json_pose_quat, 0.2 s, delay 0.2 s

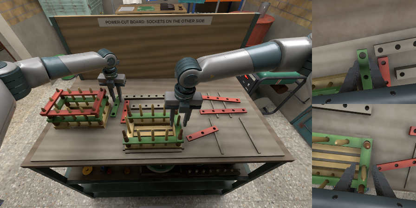R 491 -114 105, 0 0 -100, -3 -100 0, 46. L 716 206 35, 0 3 -100, -5 -100 -3, 27. Base. Camera 152 -15 593, 68 -1 -73, -2 -100 -1
{"right": {"position": [0.491, -0.114, 0.105], "rotation": [0.001, -1.000, 0.016, -0.002], "gripper": 0.046}, "left": {"position": [0.716, 0.206, 0.035], "rotation": [0.016, -1.000, 0.023, 0.001], "gripper": 0.027}, "base": [0.000, 0.000, 0.000]}

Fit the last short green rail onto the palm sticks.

{"right": {"position": [0.502, -0.126, 0.181], "rotation": [0.000, -0.985, 0.174, 0.002]}, "left": {"position": [0.665, 0.179, 0.126], "rotation": [0.016, -1.000, 0.019, 0.000], "gripper": 0.000}}
